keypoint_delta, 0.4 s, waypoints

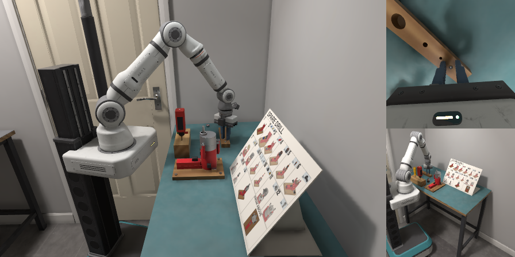R 140 530 1100, 0 100 0, 75 0 -67, 20. Camera 564, -2 39 92, 100 5 0

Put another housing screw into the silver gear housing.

R500500500514500487485500513
